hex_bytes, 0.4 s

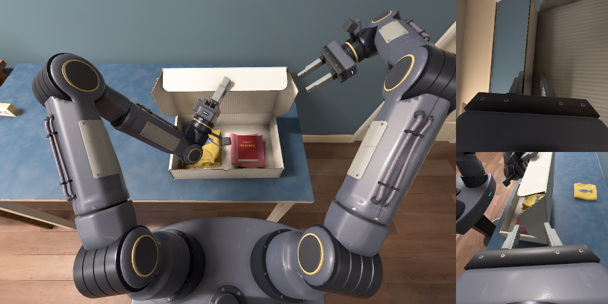R 237 458 506, -79 57 -21, -25 1 97, 50. L -7 443 479, 50 -46 74, 0 85 53, 33. Base. Head 0 60. Camera 737, 0 87 49, 100 0 0

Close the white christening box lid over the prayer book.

8008008008008008008BC7EA7597D150F80565B8B6800800800800800
